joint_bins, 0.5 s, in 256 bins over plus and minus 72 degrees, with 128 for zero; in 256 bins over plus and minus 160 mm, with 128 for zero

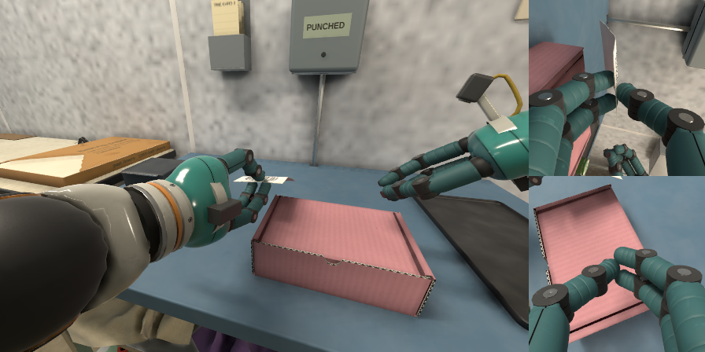R joints 70 68 -66 111 -85 32 -111, 492 -79 135, 26 72 -64, 94 -35 -1, 0, tips 0 -6 146, 12 6 147, -12 5 147. L joints 22 40 -46 135 -32 -62 -113, 457 111 137, 96 -21 -20, 21 1 98, 0, tips 0 7 146, 12 -9 147, -12 -6 147. Torso joints 463. Base. Head 16 23. Camera 196 25 265, 88 25 -40, 27 -96 0

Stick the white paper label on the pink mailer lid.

128 128 128 128 128 128 128 0 128 135 124 128 124 125 128 122 125 143 97 115 120 130 101 114 0 128 128 128 128 128 128 128 128 128 128 128 128 128 128 128
